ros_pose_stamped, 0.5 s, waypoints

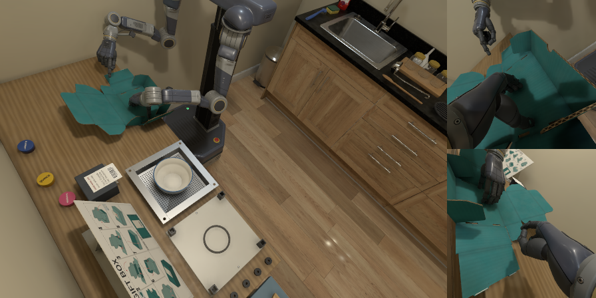R 464 -201 841, 19 19 -96, 67 69 27, 0, tips 32 79 94, 29 109 121, 5 40 64, -10 38 59, -22 38 54. L 447 71 797, 1 -1 -100, -1 100 -1, 79, tips 15 0 124, 21 -93 125, 4 -94 125, -13 -95 122, -28 -96 107. Base. Camera 866 847 1814, -49 -30 -82, -74 64 21
right_pose: {position: {x: 0.4639, y: -0.2007, z: 0.8411}, orientation: {x: 0.371, y: 0.919, z: 0.124, w: 0.053}}
right_gripper: {position: 0.0000}
right_thumb: {thumb_x: 0.0323, thumb_y: 0.0785, thumb_z: 0.0944}
right_index: {index_x: 0.0291, index_y: 0.1095, index_z: 0.1212}
right_middle: {middle_x: 0.0053, middle_y: 0.0403, middle_z: 0.0642}
right_ring: {ring_x: -0.0102, ring_y: 0.0376, ring_z: 0.0587}
right_little: {little_x: -0.0223, little_y: 0.0379, little_z: 0.0542}
left_pose: {position: {x: 0.4466, y: 0.0715, z: 0.7966}, orientation: {x: -0.006, y: 1.000, z: -0.004, w: 0.003}}
left_gripper: {position: 0.0788}
left_thumb: {thumb_x: 0.0147, thumb_y: 0.0001, thumb_z: 0.1243}
left_index: {index_x: 0.0209, index_y: -0.0931, index_z: 0.1255}
left_middle: {middle_x: 0.0043, middle_y: -0.0943, middle_z: 0.1248}
left_ring: {ring_x: -0.0127, ring_y: -0.0949, ring_z: 0.1218}
left_little: {little_x: -0.0281, little_y: -0.0955, little_z: 0.1068}
base: {forward: 0.0000, left: 0.0000, turn_left: 0.000}

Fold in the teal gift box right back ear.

right_pose: {position: {x: 0.5009, y: -0.2130, z: 0.7806}, orientation: {x: 0.458, y: 0.858, z: 0.203, w: 0.110}}
right_thumb: {thumb_x: 0.0322, thumb_y: 0.0785, thumb_z: 0.0944}
right_index: {index_x: 0.0292, index_y: 0.1100, index_z: 0.1207}
right_middle: {middle_x: 0.0053, middle_y: 0.0403, middle_z: 0.0641}
right_ring: {ring_x: -0.0103, ring_y: 0.0377, ring_z: 0.0587}
right_little: {little_x: -0.0218, little_y: 0.0381, little_z: 0.0547}
left_pose: {position: {x: 0.4454, y: 0.0725, z: 0.7900}, orientation: {x: -0.006, y: 1.000, z: -0.004, w: -0.001}}
left_gripper: {position: 0.0777}
left_thumb: {thumb_x: 0.0154, thumb_y: -0.0005, thumb_z: 0.1246}
left_index: {index_x: 0.0209, index_y: -0.0933, index_z: 0.1255}
left_middle: {middle_x: 0.0041, middle_y: -0.0937, middle_z: 0.1248}
left_ring: {ring_x: -0.0127, ring_y: -0.0952, ring_z: 0.1217}
left_little: {little_x: -0.0280, little_y: -0.0955, little_z: 0.1069}
base: {forward: 0.0007, left: -0.0003, turn_left: 0.000}
